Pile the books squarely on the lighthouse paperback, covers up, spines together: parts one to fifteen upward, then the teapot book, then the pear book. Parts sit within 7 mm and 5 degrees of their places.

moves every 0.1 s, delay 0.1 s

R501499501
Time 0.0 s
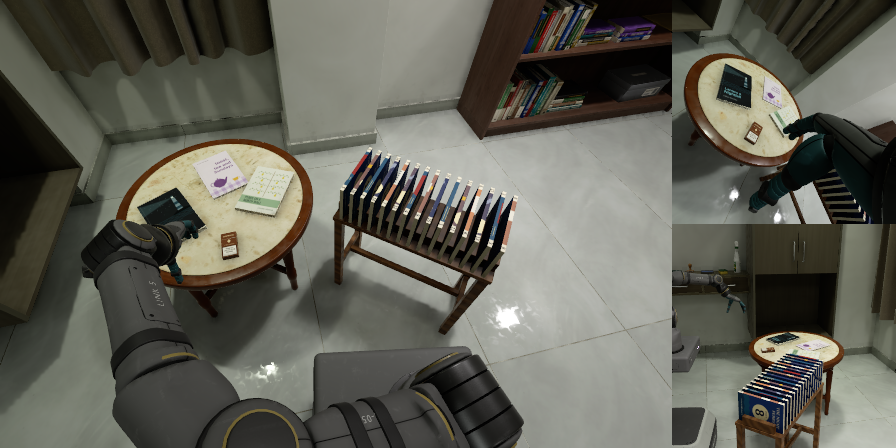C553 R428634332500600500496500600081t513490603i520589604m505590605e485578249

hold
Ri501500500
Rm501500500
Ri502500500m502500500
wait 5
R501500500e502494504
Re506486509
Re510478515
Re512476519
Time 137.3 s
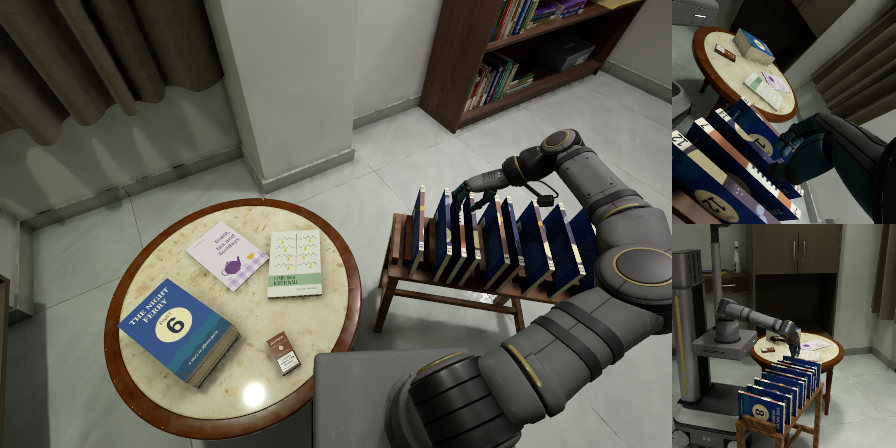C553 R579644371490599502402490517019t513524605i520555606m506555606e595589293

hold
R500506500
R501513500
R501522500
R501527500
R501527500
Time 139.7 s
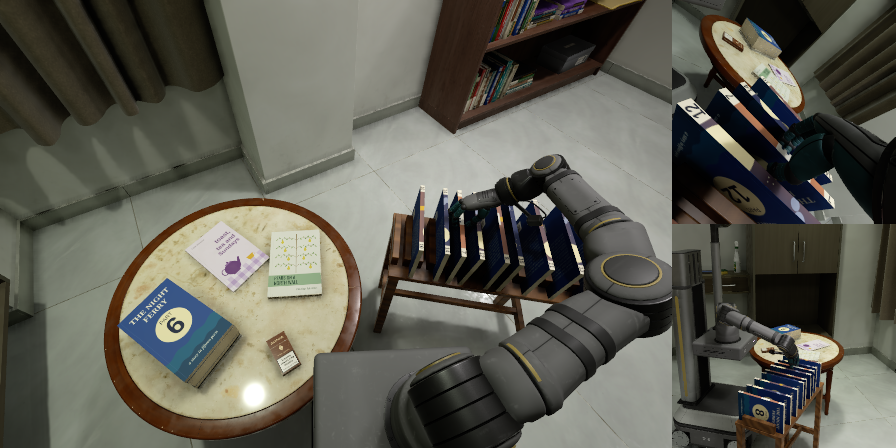C553 R581659371490599502402490517018t513525604i520555606m506555606e596596295

R501500500t500498500
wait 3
Rt500496501
Rt500502501i500494500m500495500
R500500500t500504501m500494500
R499500500500500499500t500505500i500493500m500494500
R498500501t500506499i500493499m500494499
R498500501499500498500t500502499i500496499m499494499
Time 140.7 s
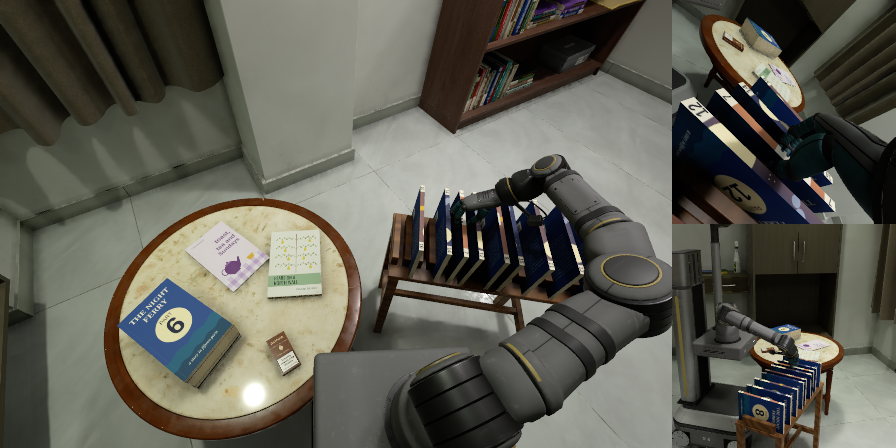C553 R581659371490600502402490517009t513528605i520549606m506550606e596596295

R498500501t501509497i499496498m499497498
Rt502518494i498493497m499494497
R498500500500500499500t503525490i498490496m499491495
R499499500i498489496
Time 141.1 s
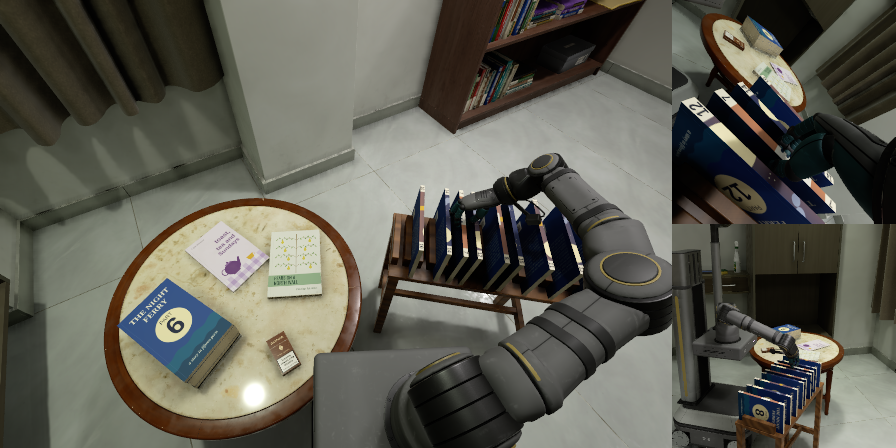C553 R580659371492600501402492517006t513529605i520548605m505548605e596595295

R499497500t502522491
R499493500500500499500m500490495
R498485501500500497500
R498474501499500495500
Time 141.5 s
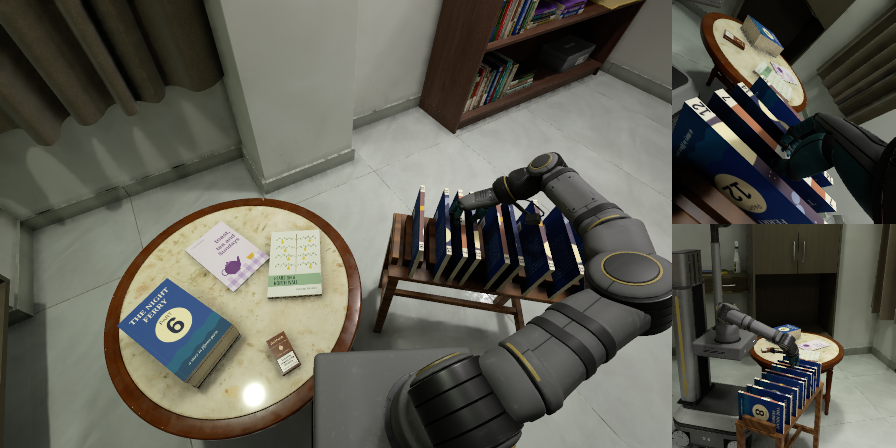C553 R580659371493600501402493517006t513530605i521548606m505548605e596594295

R498457501499500494500
R498442500499500495500
R498429500
R497424501499500498500e487474499
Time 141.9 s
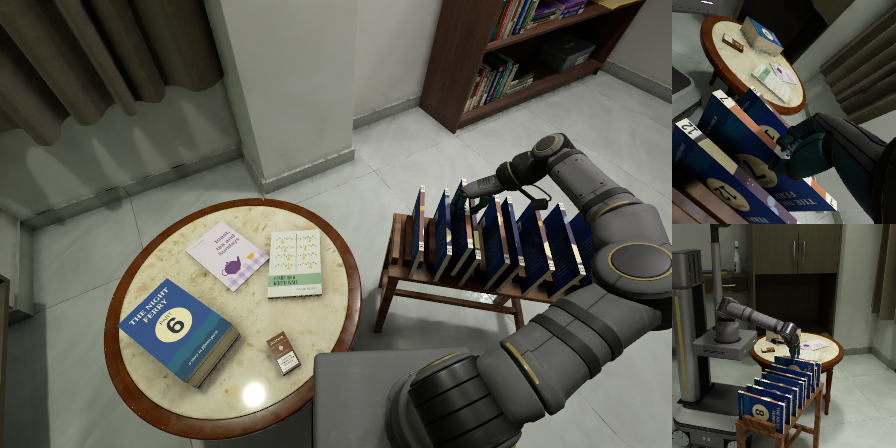C553 R580647371499600500401499517006t513530605i521548606m506548605e593587294

R492425504499498497500
R484434508499496495500
R474453514499493491500
R466471518499491488500
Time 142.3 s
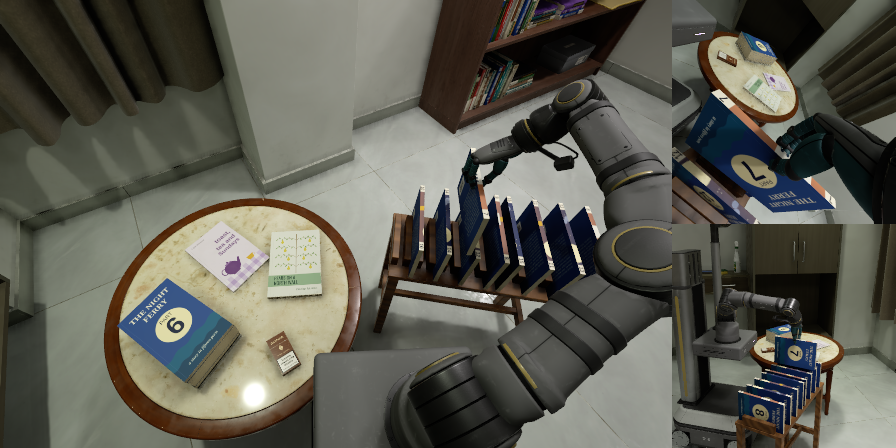C553 R577620373504600500401504514006t513530605i521547606m506548605e586577297

R462484520499490486500
R461490520500490485500
R461493519500490485500
R460496518500490484500
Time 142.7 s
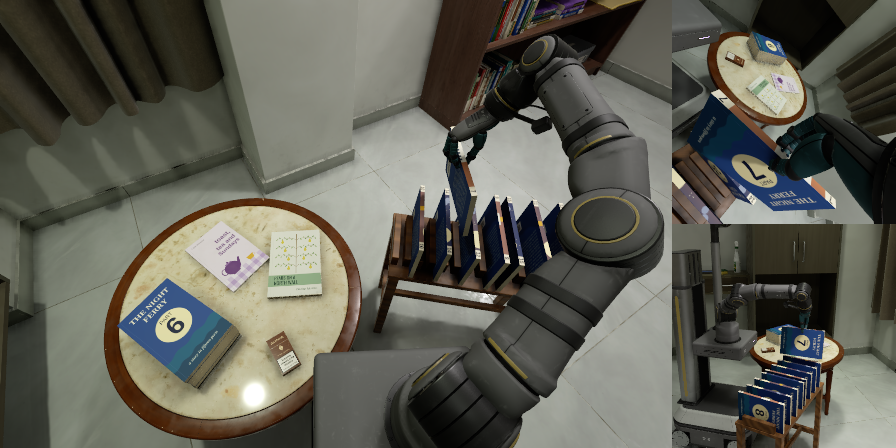C553 R565614379520598500402520503006t513530605i521547606m506548605e575574306

R458498517501491483500
R456501515501491482500
R454504513502492481500
R453506511502492480500
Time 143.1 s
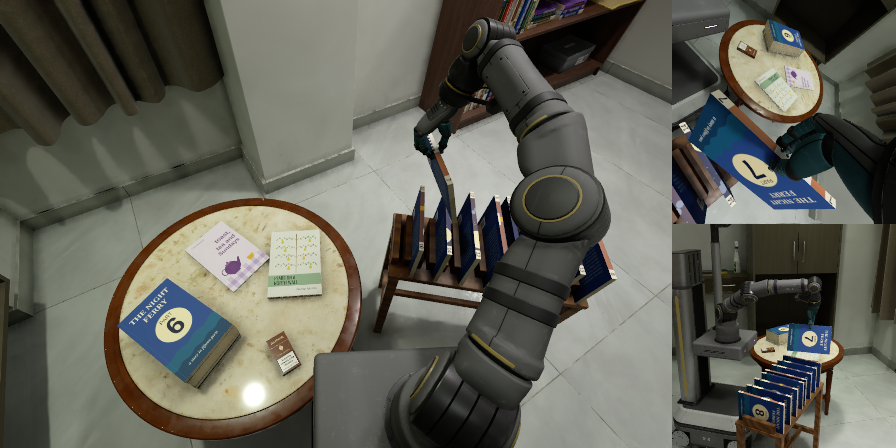C553 R553613384536593503407536494006t513530605i521547606m506548605e566573311

R451507508503492479500t504522490i497489495
R450508505504492478500
R448508501505492478500
R447509497505493477500e462500506
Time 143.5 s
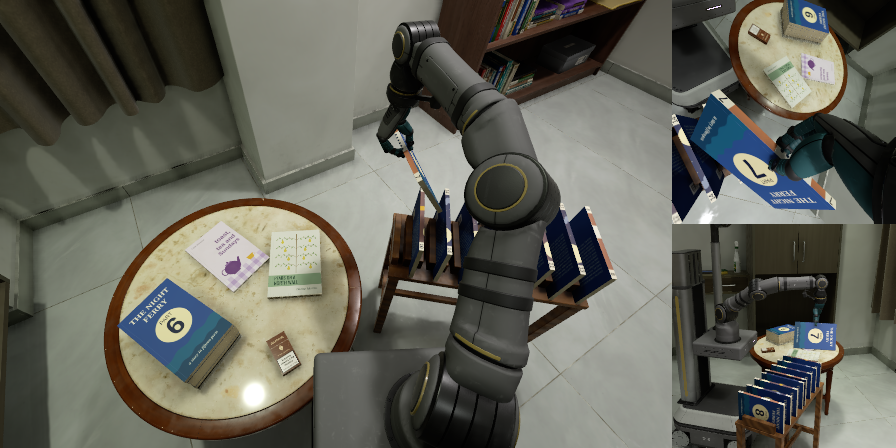C553 R535616388560579511422561486006t513530604i520548605m506548605e550572316

R445510492505492477500e461501505
R445511487506492476500e460502503
R444512482507491476500
R443513477508491477500
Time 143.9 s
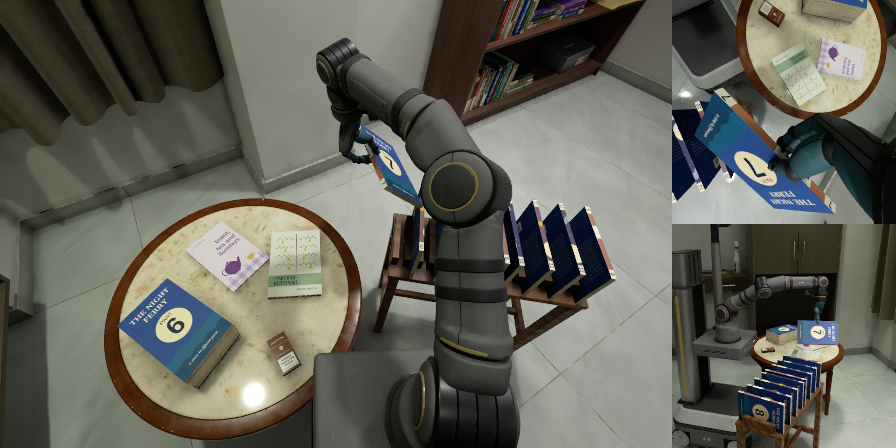C553 R517619386578559522443581484006t513530604i520548605m506548605e537572318

R443515473508490478500
R443520469508489479500
R443526465509488480500
R444531462509487481500
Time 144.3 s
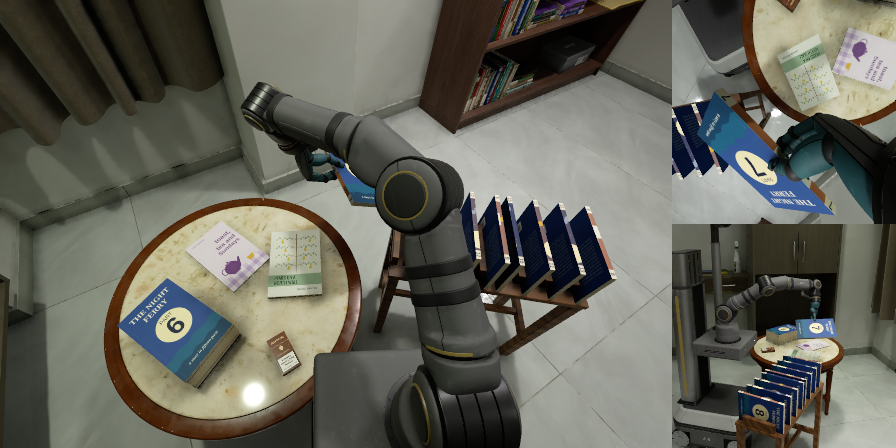C553 R498624377587535536468594487006t514529604i520548605m506547605e522574316

R447534460509487482500
R453532464508488485500e461522493
R464525471506491489500t502522491i498489496m499491496
R477517481504494493500
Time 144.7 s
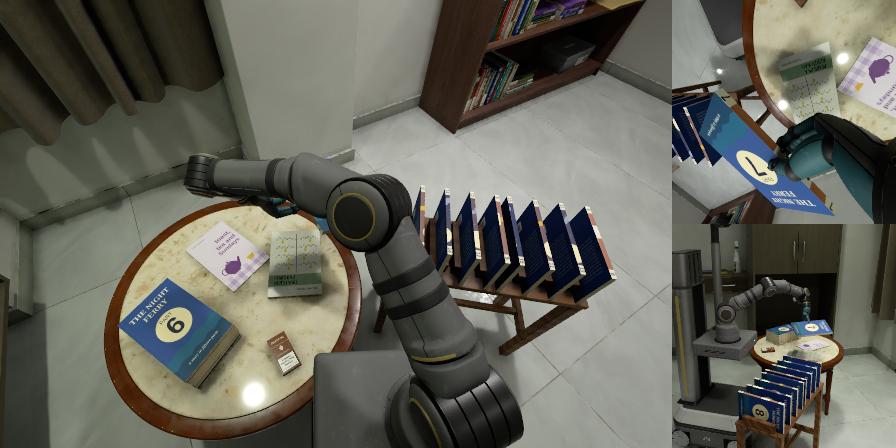C553 R480634365585512551489599494006t514529604i520548605m506547605e509580313

R489508490502497496500
hold
hold
hold
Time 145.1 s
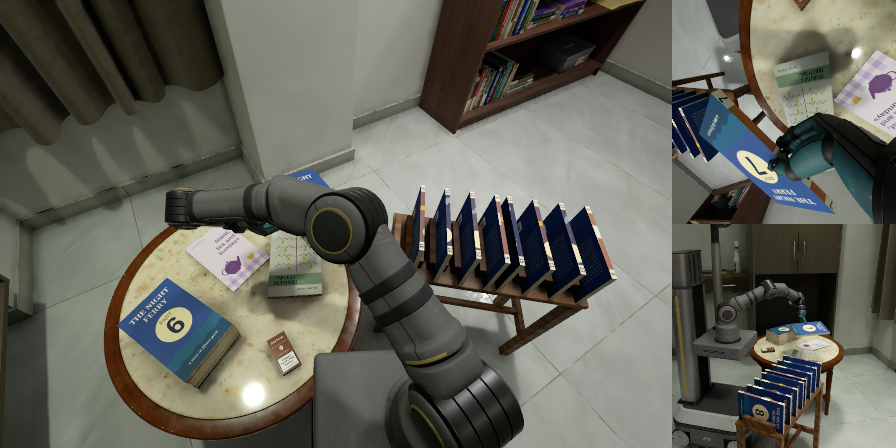C553 R476637361583507555494600496006t513529605i520547605m506547605e506582312

hold
hold
hold
R501498500
hold
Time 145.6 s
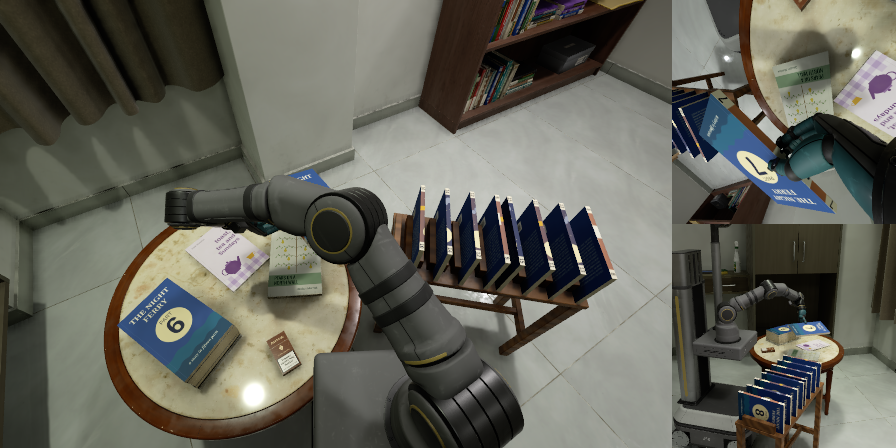C553 R476637361583507555494600496006t513529605i520547605m506547605e506582312

hold
hold
hold
B498504506
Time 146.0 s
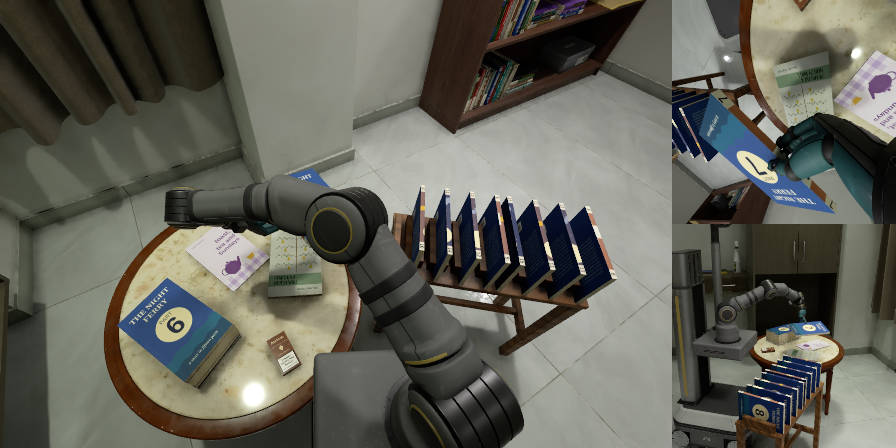C553 R476637361583507555494600496006t513529605i520547605m506547605e506582312

B493511519
R500499500 B487521536
B482530551
B477536563
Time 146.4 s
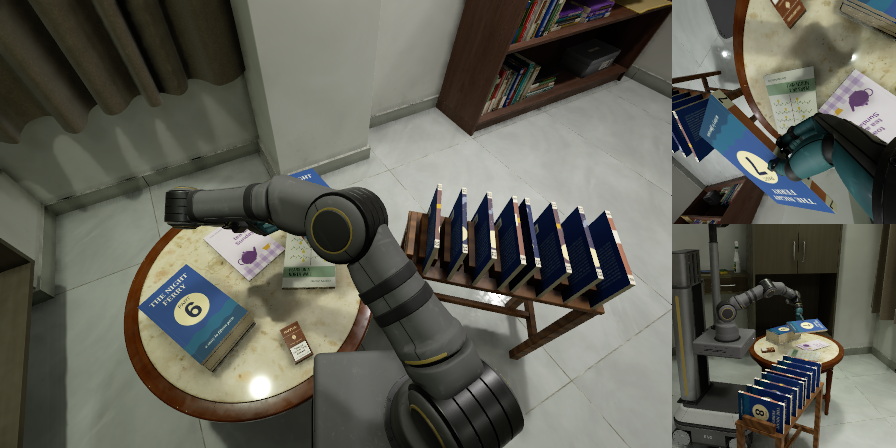C553 R476637361583507555494600496006t513529605i520547605m506547605e508582314

B474540570
B473542574
B473542573
B475538568
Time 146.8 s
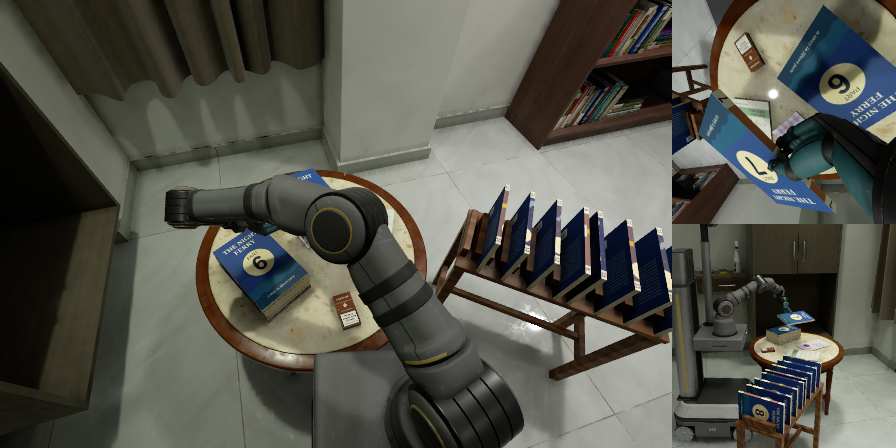C553 R476637361583507555494600496006t513529605i520547605m506547605e506582312

B479533558
B484526545
B490517529
B495507513
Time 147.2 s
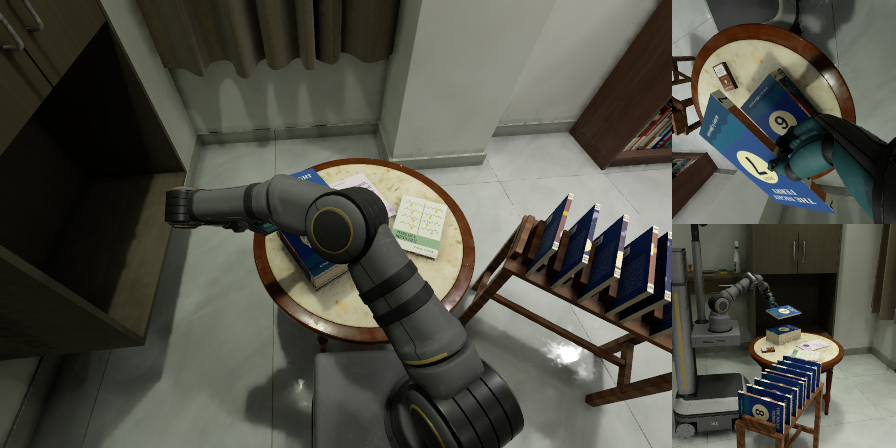C553 R476637362583507555494600496006t513529605i520547605m506547605e507582313

hold
Rt502523490m498492496
hold
hold
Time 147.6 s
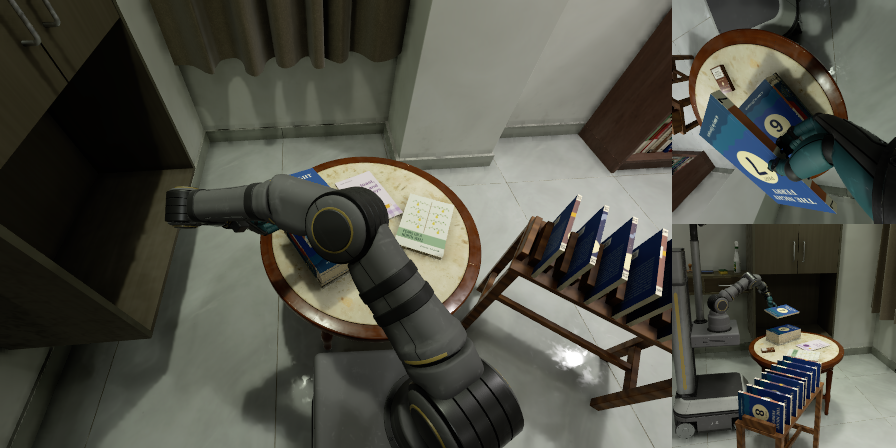C553 R476637362583507555494600496006t513529605i520547605m505547605e506582312

hold
hold
hold
hold
R501508500
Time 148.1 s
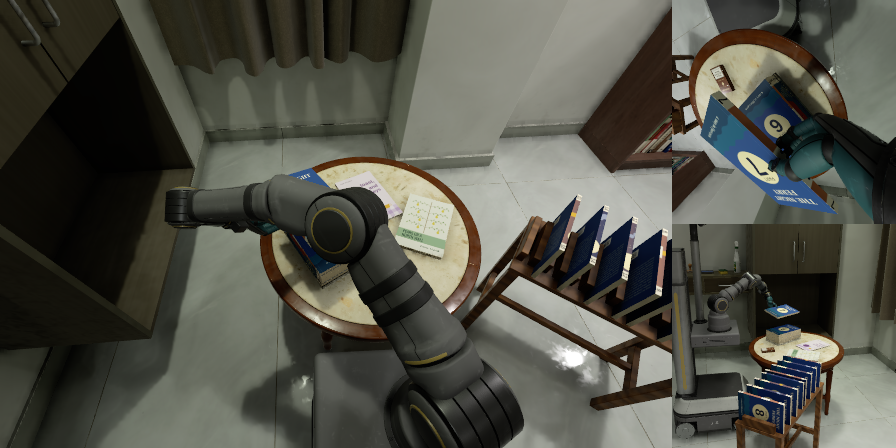C553 R476637362583507555494600496006t513529605i520547605m505547605e506582312

R501519500500501500500
R501537501500502500500
R501550501500503500500
R502555501500503499500
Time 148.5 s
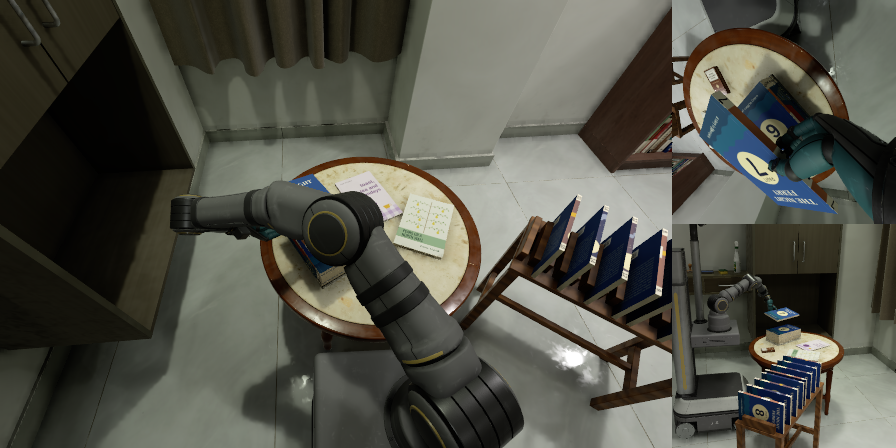C553 R476647362585507553494600496006t513529605i520547605m505547605e504588314

R501553500
R501545500501501500500
R499537499
R499528499
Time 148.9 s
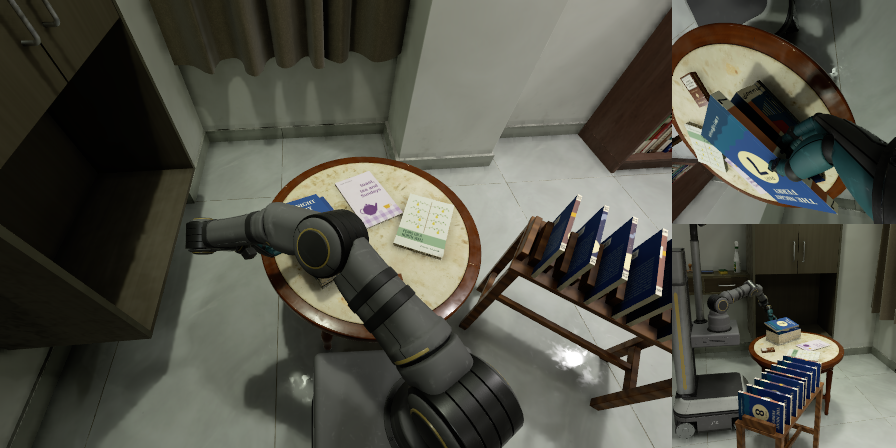C553 R476664362586507551494600497006t513529605i520547605m505547605e500598314

R499522499500500500500
R500513500
Re500508502
hold
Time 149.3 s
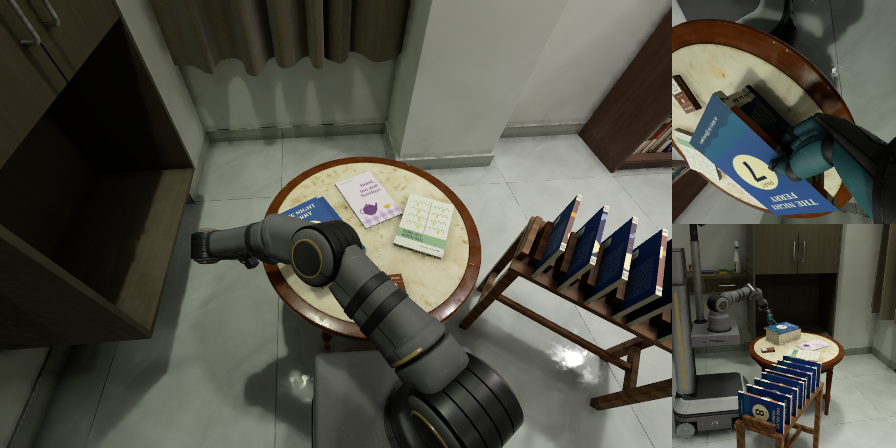C553 R476670362586506551495600497006t513530604i520548606m505548605e498602314

Ri497488495
hold
Rt502517493i498491496m500494497
R500500499t501506498i500497499m500498499
Rt500499500i501500500m500501500
R500501500t500499500i500501500m500501500
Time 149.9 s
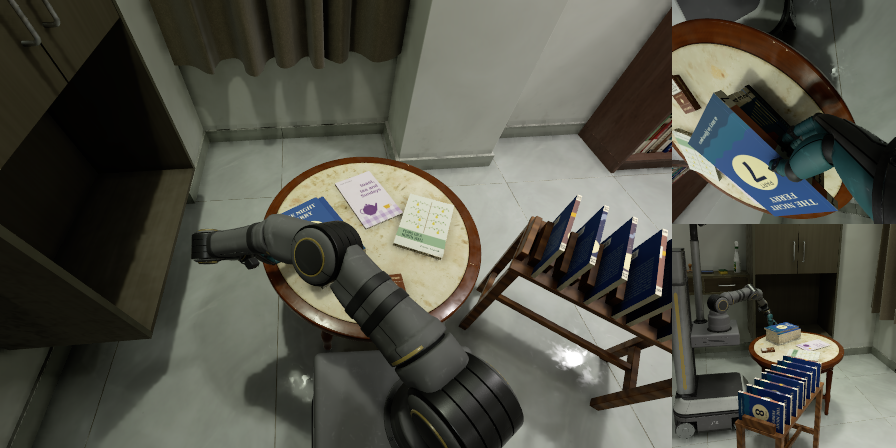C553 R476670361586506551494600497007t513529604i520548606m505549605e499603315

Rt500499500i500502500m500502500
R500500500t500498500i500503500m500502500
R498500498t500495500i500507500m500506500
R494500495500499500500t500494500i500507500m500506500
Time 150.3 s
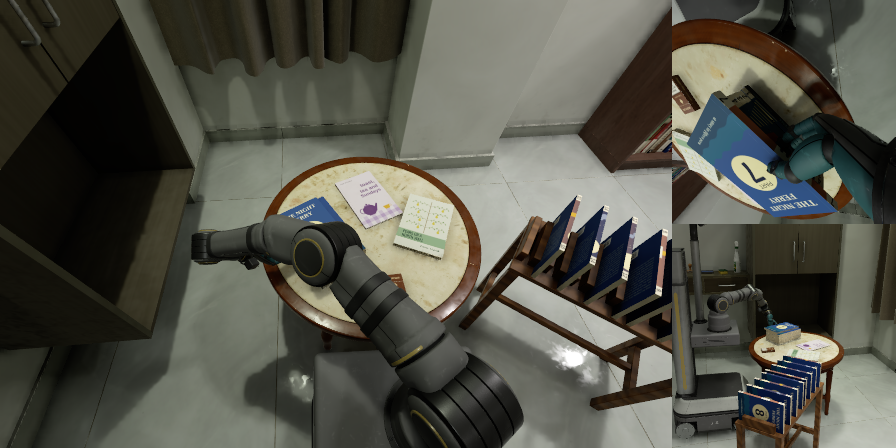C553 R475670361586506551494600497015t513525605i521552606m505552605e499603314

R490500492500497500500t500496500
R487498490500495500500t500499500
R486495490500493501500i499500500
R489488494500491501500
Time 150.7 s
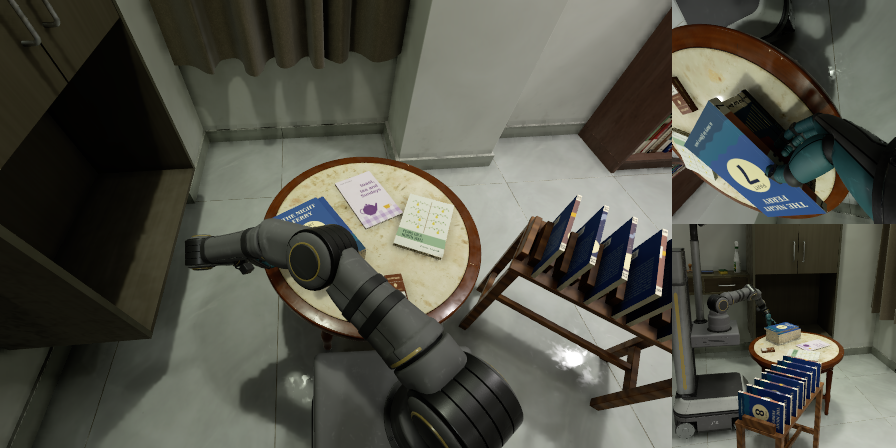C553 R472670359584506554495600497023t512522605i521557606m505556605e497603313

R494483500500490500500
R501485505499492500500
R505492507499495500500
R506497506
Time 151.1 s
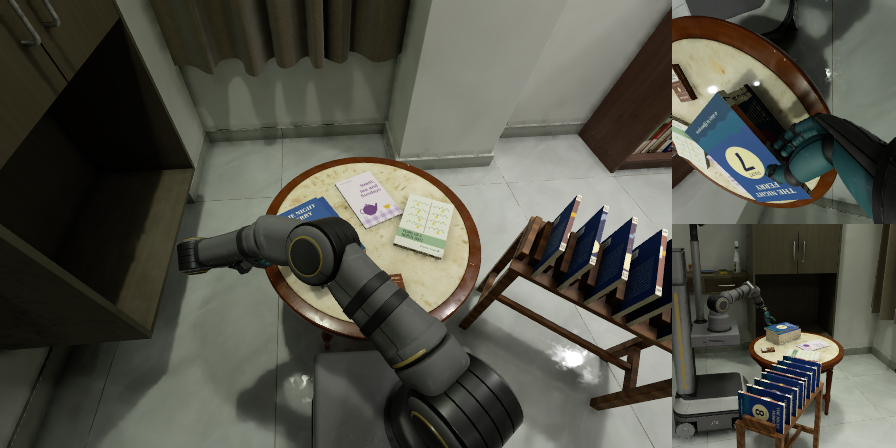C553 R470665359577507563495600495022t513522605i520556606m505556605e498597313

R506499505500499500500
R505499504
R505499503
R504500502
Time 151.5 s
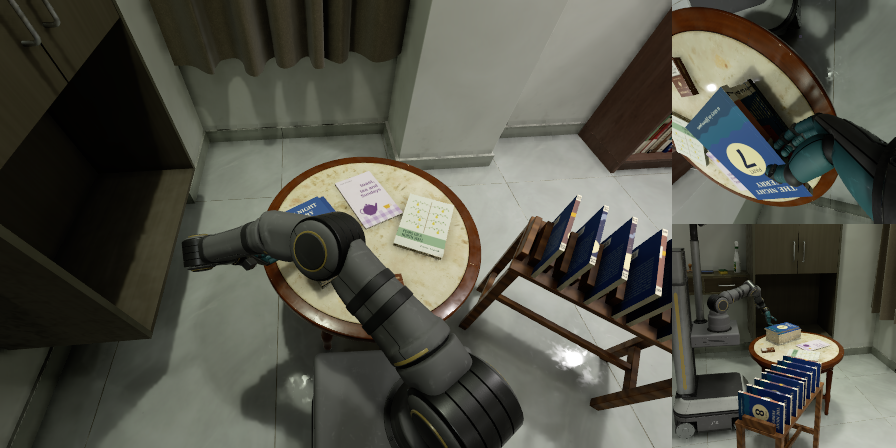C553 R472665361577507564495600495022t513522605i520556606m505556605e499596314

R504500502
R504500502i501500499
R504499502
R504499503
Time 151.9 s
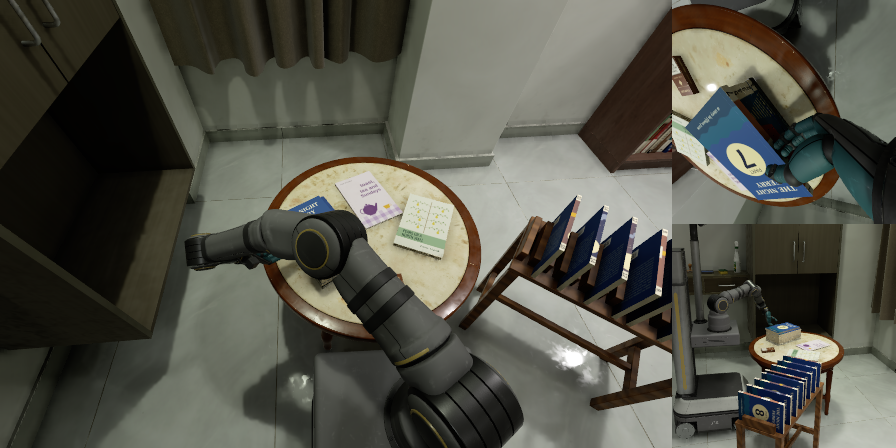C553 R473665361577507564495600495022t513522605i520556605m505556605e500596314

R505499503
R505500503
R505500502
R504500502i500501501
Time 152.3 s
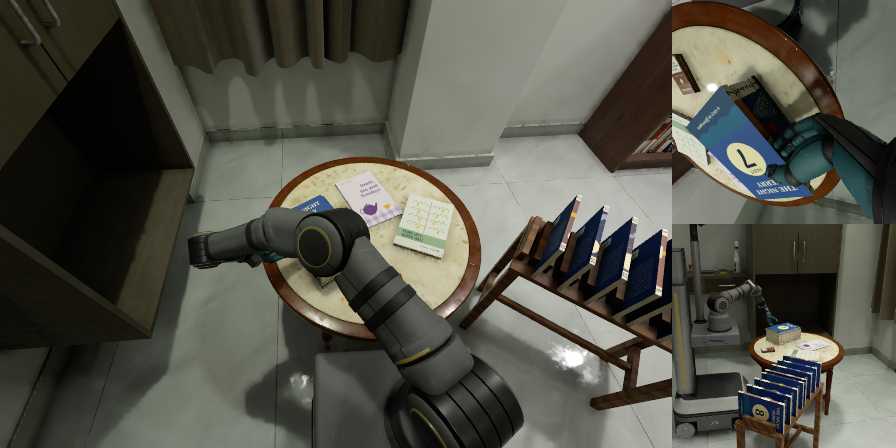C553 R474665362577507564495600495022t513522605i521556605m505556605e501595315

R504499502i499501501
hold
hold
hold
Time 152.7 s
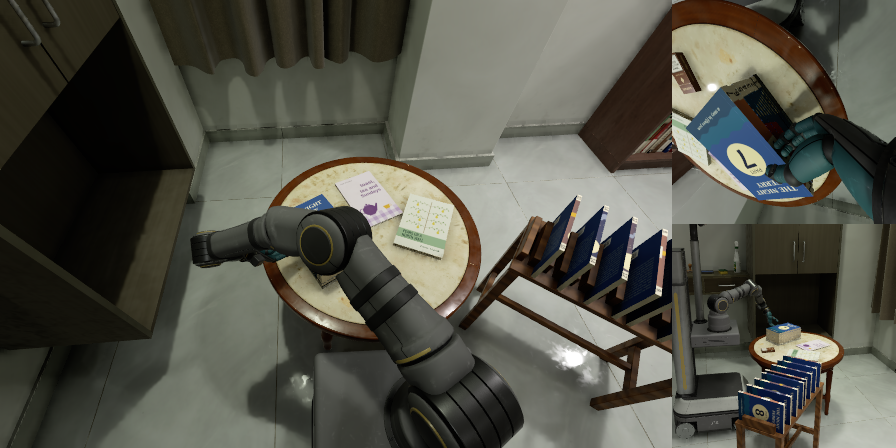C553 R475665363577507564495600495023t513522605i520557606m505556605e502595315

R494495495t500501500i500499500
R489489491t500505499i500497499m500498499
R488471490t501509498i500495499m500496499
R496456494499501500500t501511497i500495498m500495498e507478497
R514454502493505501500t500499500i500501500m500501500
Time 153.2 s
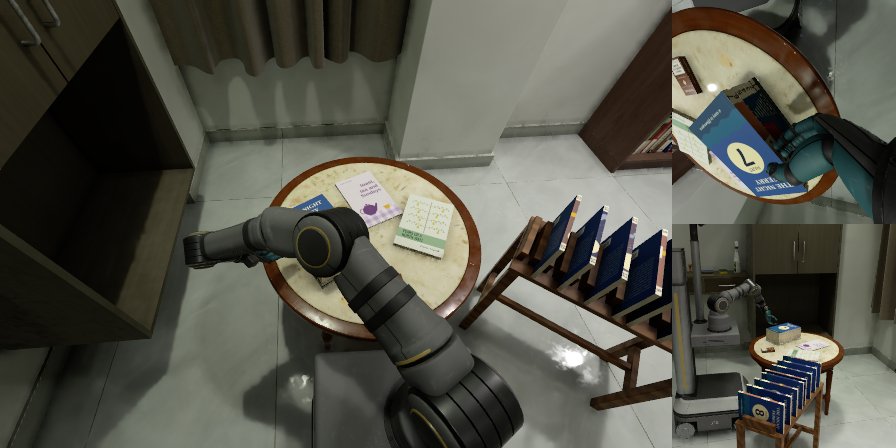C553 R472662361577507564495600495016t513526604i520554605m505555605e501593314

R534464509486509503500t499494501i500502501m501502501
R549482515480513504500t499493502
R557495517478515505500
R559504517477516506500
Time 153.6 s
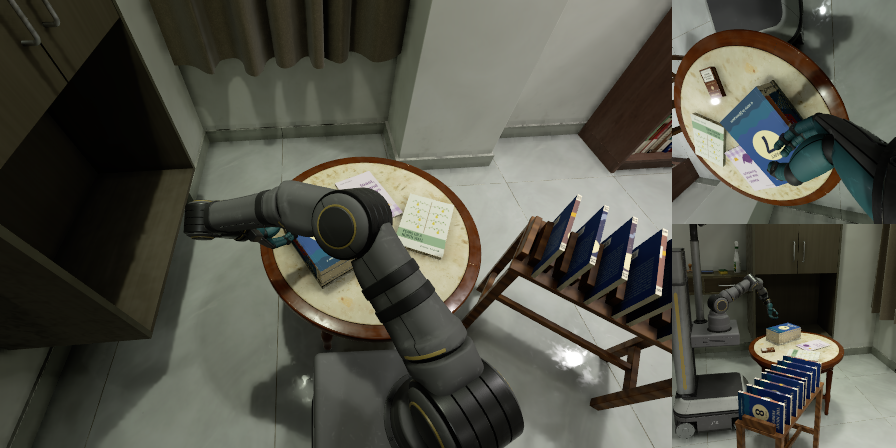C553 R483649363582519554490597480018t512525604i520555605m506555605e513584318

R559507515477516508500
R557507513478516511500e544504516
R555506510479515513500e546504514
R554505508481515515500
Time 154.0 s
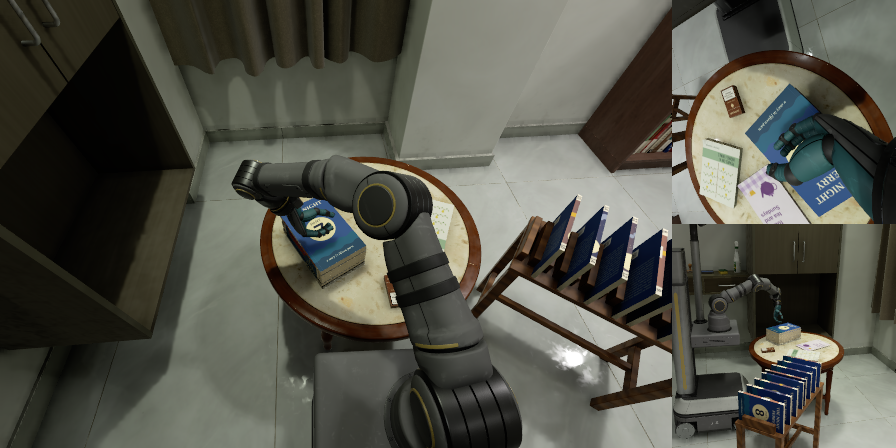C553 R503652367587539530475587458019t512524605i520555605m506555605e527584323

R552503506482514517500
R550502505484514518500
R548501504486513520500
R546500503489513521500
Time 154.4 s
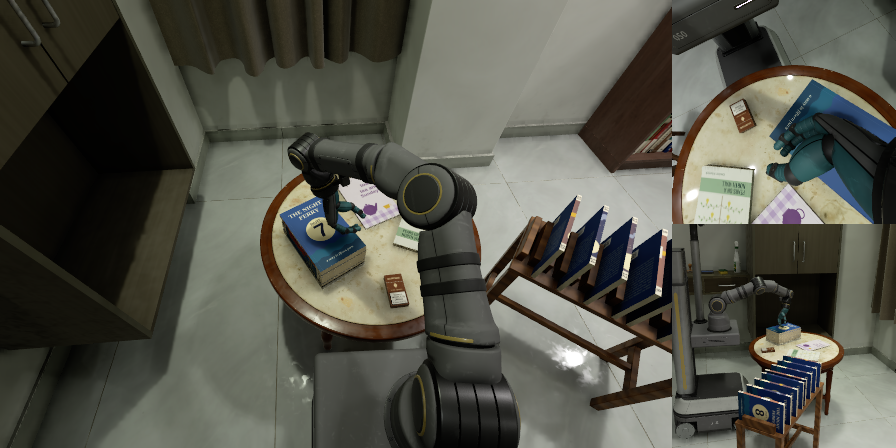C553 R518654368581557508454572448019t512524605i520555605m506555605e539584324

R545498502491513522500
R544496502493513523500
R544495503495513524500e547506489
R544494503498513524500e547507486
